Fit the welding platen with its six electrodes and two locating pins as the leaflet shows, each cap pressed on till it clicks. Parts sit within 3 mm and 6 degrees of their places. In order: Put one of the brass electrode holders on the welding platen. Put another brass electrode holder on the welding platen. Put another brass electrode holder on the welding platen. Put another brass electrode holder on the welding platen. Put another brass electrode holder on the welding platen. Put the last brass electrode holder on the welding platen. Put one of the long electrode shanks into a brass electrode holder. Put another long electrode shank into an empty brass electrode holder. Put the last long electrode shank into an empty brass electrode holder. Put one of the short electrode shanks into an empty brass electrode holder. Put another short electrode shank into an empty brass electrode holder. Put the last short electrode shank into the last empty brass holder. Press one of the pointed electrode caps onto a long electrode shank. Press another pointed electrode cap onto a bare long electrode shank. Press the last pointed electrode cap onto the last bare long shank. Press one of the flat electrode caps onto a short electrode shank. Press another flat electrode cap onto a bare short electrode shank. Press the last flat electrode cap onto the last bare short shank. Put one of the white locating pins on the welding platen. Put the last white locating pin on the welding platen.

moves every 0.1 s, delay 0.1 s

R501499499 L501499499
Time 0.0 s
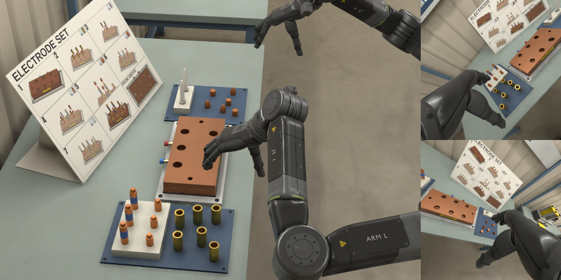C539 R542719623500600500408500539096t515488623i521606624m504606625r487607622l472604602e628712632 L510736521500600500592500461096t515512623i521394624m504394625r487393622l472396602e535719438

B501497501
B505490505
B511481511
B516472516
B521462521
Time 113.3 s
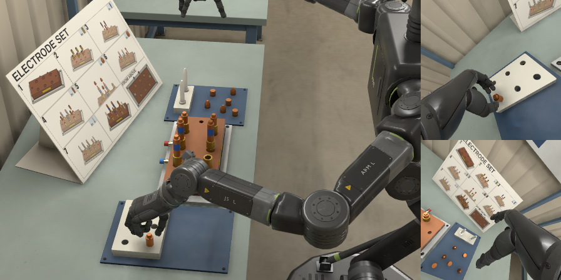C539 R491719673500600500401500511096t515488623i524605624m506606625r490540566l478539559e571713707 L459784515500600500599500489026t515474624i523432625m506433625r490460566l479461560e554735477

L501515500t500495500i500504500m500505500
L501510500t500495500m500505500
L501504500t500496500i500504500m500505500
Lt500496500i500504500m500505500
Lt500496500i500504500m500505500
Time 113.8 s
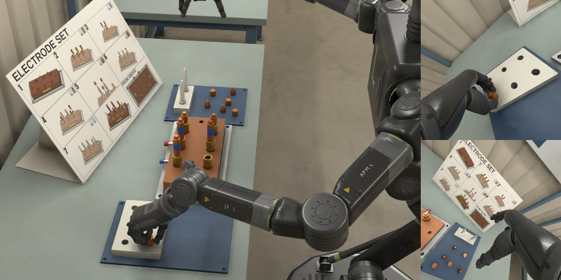C539 R491719673500600500401500511096t515488623i524605624m506606625r490540566l478539559e571712707 L459789515500600500599500489015t515468625i523438625m506439626r490460566l479461560e554737477

Lt500501500i500504501m500500499
Lt500498499i500501500m500502499
Lt501491498i500502499m500505498r500500499l500500499
Lt501485495i499504497m499508497r500500497l501500497
Lt501486496
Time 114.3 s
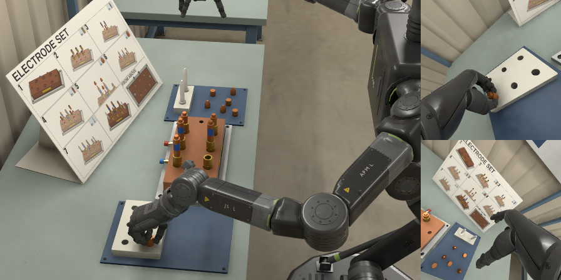C539 R491719673500600500401500511096t515488623i524605624m506606625r490540566l478539559e571712707 L459789515500600500599500489012t515467624i524439625m506440626r490460565l479461559e554737477

Li499505498r500500497l501499497
L501494500r500500497l501500497
L501487500r500500497
L501476501r500500497l500500498
L502466503
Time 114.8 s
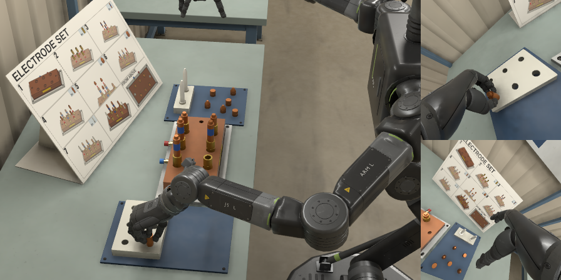C539 R491719673500600500401500511096t515488623i524605624m506606625r490540566l478539559e571712707 L459785515500600500599500489011t516466624i524439625m506441625r490460560l479461554e554735477

L507458511i499506498r500499497l500499498
L515457524t500486496i499507499m500508497l500499498
L521461537501500500500t500484495i499508498m500509496e495487501
L525469544t500483494r499499498l500499499
L527476548l500499499
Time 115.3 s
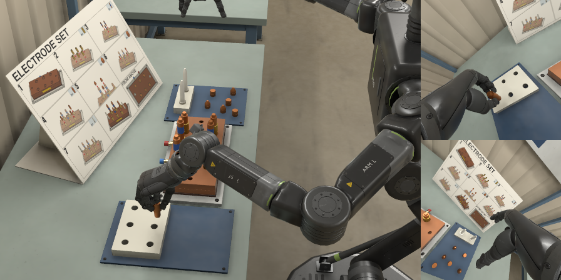C539 R491719673500600500401500511096t515488623i524605624m506606625r490540566l478539559e572712707 L466766528499600501599501489011t515466624i524440625m506441626r490459557l479459552e552729476

L529481551500500500500
L529485552r500498499
L529489551
L530492552501500500500e483501523
L530495552501500501500e483502526
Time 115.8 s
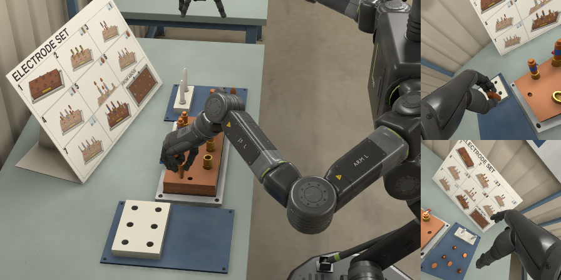C539 R491719673500600500401500511096t515488623i524605624m506606625r490540566l478539559e572712707 L480760555499600501599501489010t515466624i524440625m506441626r490457556l478459551e545730485

L529499550e483504529
L528504549e484507531
L526509545e486509532
L522513538e490511528
L515514524e495509519
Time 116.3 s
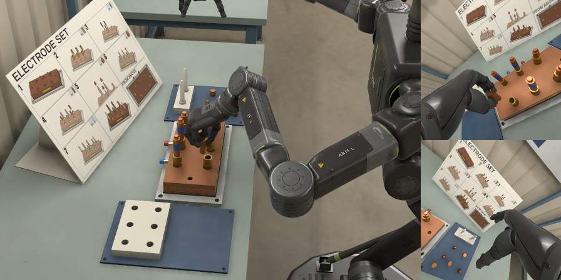C539 R491719673500600500401500511096t515488623i524605624m506606625r490540566l478539559e571712707 L493763579498600501599502489010t515466624i524440625m506441626r490457556l478459551e538733500

L506512508
L501507498
L500504496
hold
hold
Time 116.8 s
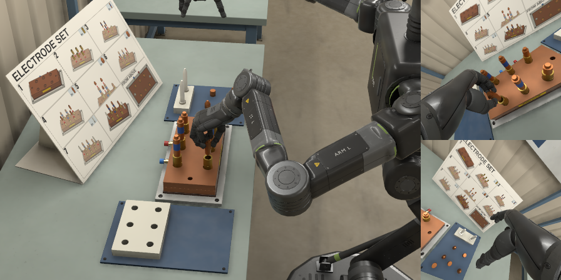C539 R491719673500600500401500511096t515488623i524605624m506606625r490540566l478539559e572712707 L495767581498600501599502489010t515466624i524440625m506441626r490457556l478459551e538735501

hold
L501500499
L501502498499500501500
L501504498
L501504499i498508497
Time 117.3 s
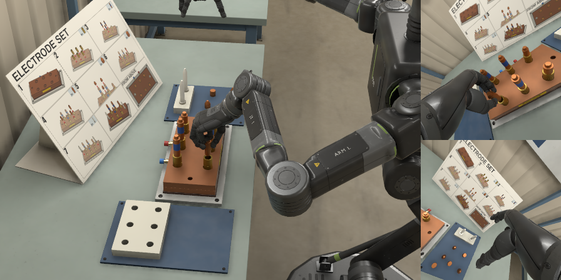C539 R491719673500600500401500511096t515488623i524605624m506606625r490540566l478539559e572712707 L494768580497600500599503489010t515466624i524440625m506441626r490457556l478459551e538736501

L501504499
L501504499
L501505499
L501505499
L501504499
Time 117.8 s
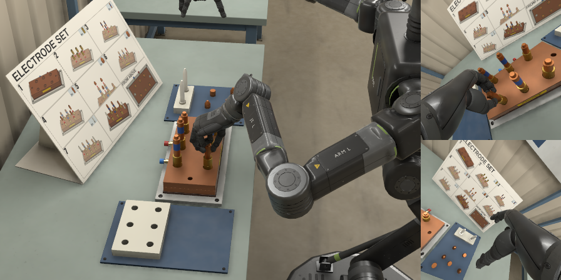C539 R491719673500600500401500511096t515488623i524605624m506606625r490540566l478539559e572712707 L495771580497600500599503489010t515466624i523440625m506441626r490457556l478459551e539737501

L501504499
L501504499
L501505499
L501504499t500490497i499505498m500505498
L501503499t500498500i500501500m500501500
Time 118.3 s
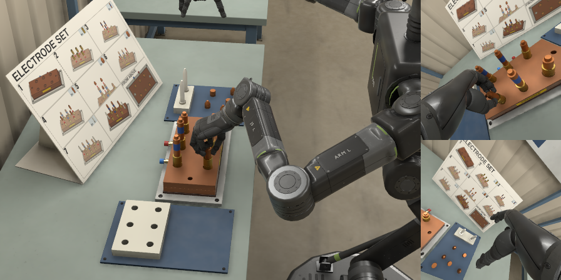C539 R491719673500600500401500511096t515488623i524605624m506606625r490540566l478539559e572712707 L495774580497600500599503489011t515466624i523440625m506441626r490457556l478459551e540739501

Lt500501500i500499500m500499500
Lt500501500i500498500m500498500
Lt500501500i500498500
Lt500502500i500497500m500498500
Lt500506499i500495500m500494499r500502502l500501501
Lt500505500i500496500r500501504l500501503
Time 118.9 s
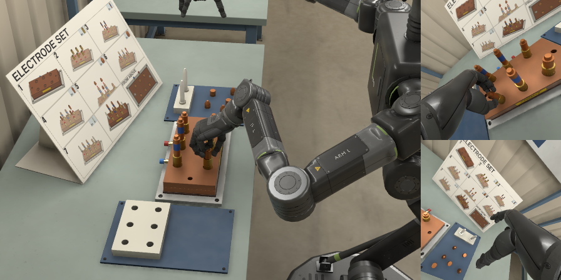C539 R491719673500600500401500511096t515488623i524605624m506606625r490540566l478539559e572712707 L495774580497600500599503489017t515469625i523436625m506438626r490457556l478459551e540739501

Lr500503505l501503504
Lr500501506l501501505
L501500498r500500504
Lr500500504l500500503
hold
